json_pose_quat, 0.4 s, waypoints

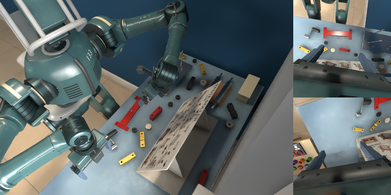R 364 -203 246, 0 0 -100, 0 100 0, 110. L 337 140 215, -42 5 -91, 10 100 1, 110. Base. Camera 698 -301 950, -40 45 -80, 81 59 -7
{"right": {"position": [0.364, -0.203, 0.246], "rotation": [0.000, 0.000, 1.000, 0.000], "gripper": 0.110}, "left": {"position": [0.337, 0.140, 0.215], "rotation": [0.215, -0.046, -0.975, -0.014], "gripper": 0.110}, "base": [0.000, 0.000, 0.000]}

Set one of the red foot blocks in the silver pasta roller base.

{"right": {"position": [0.363, -0.203, 0.246]}, "left": {"position": [0.338, 0.142, 0.206], "rotation": [0.214, -0.046, -0.976, -0.014], "gripper": 0.102}}
